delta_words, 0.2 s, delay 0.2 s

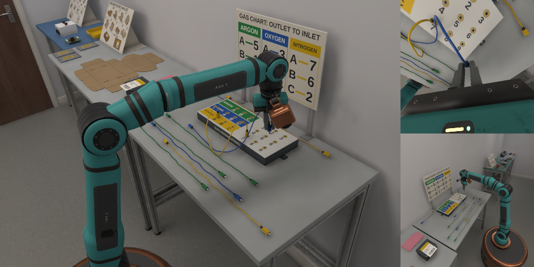R 188 678 984, 1 100 -1, 100 -1 -2, 13. Base. Camera 1717, -5 57 82, 100 8 0

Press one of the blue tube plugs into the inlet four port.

R left 21 down 4 away 100 tipaway 23 cw 15 tipright 3 close 13 B500500500
